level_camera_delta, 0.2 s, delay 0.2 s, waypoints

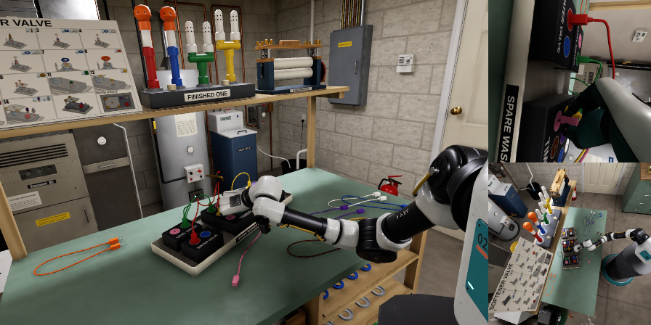R -74 473 843, -11 66 74, -99 -3 -12, 0, tips 12 38 124, 15 60 126, 6 45 63, -10 43 56, -22 42 51. Base. Camera 547, -2 32 95, 100 6 0

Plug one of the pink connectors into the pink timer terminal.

R500502500500500499500t500498500i500502500m500500500r500500500l500500501 B500500500
